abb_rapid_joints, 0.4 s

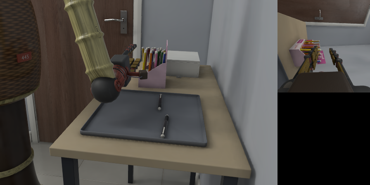R joints 5 54 76 29 -99 -103 -73, 502 227 147, -14 98 16, -3 -16 99, 44. Torso joints 415. Base. Camera 893 -656 347, -36 87 -34, 92 39 2
MoveAbsJ [5.1,54.1,76.5,29.0,-99.1,-103.0,-72.8], vmax, fine, tool0;
g_MoveTo 43.5;
Set_torso [414.8];
Set_base [0.0,0.0,0.0];

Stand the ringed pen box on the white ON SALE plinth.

MoveAbsJ [4.1,53.7,75.4,21.6,-108.9,-99.6,-90.9], vmax, fine, tool0;
g_MoveTo 96.9;
Set_base [-0.2,0.1,0.0];
